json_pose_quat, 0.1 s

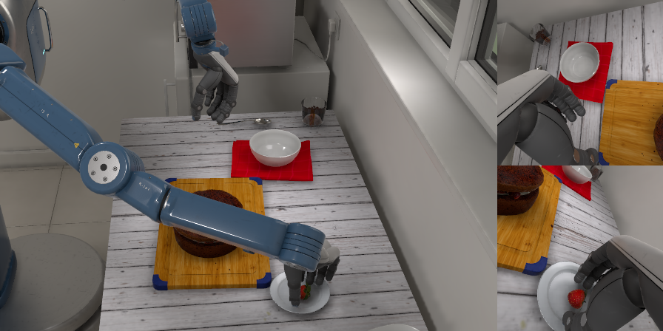R 821 -621 38, 0 1 -100, 41 91 1, 55, tips 21 28 177, 30 105 178, 6 104 178, -18 105 173, -39 108 155. L 635 -136 239, -34 -25 -90, -72 -54 43, 64, tips 21 -24 176, 30 -109 178, 6 -109 178, -18 -110 173, -39 -112 155. Camera 567 -1673 1145, 10 81 -57, 99 -11 1
{"right": {"position": [0.821, -0.621, 0.038], "rotation": [0.002, 0.211, 0.977, 0.003], "gripper": 0.055, "thumb": [0.021, 0.028, 0.177], "index": [0.030, 0.105, 0.178], "middle": [0.006, 0.104, 0.178], "ring": [-0.018, 0.105, 0.173], "little": [-0.039, 0.108, 0.155]}, "left": {"position": [0.635, -0.136, 0.239], "rotation": [0.196, 0.873, -0.436, -0.100], "gripper": 0.064, "thumb": [0.021, -0.024, 0.176], "index": [0.030, -0.109, 0.178], "middle": [0.006, -0.109, 0.178], "ring": [-0.018, -0.110, 0.173], "little": [-0.039, -0.112, 0.155]}}

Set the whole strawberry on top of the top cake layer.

{"right": {"position": [0.822, -0.621, 0.033], "rotation": [0.001, 0.211, 0.977, 0.003], "thumb": [0.021, 0.029, 0.177], "ring": [-0.018, 0.106, 0.173]}, "left": {"gripper": 0.063, "index": [0.030, -0.108, 0.178], "middle": [0.006, -0.110, 0.178]}}
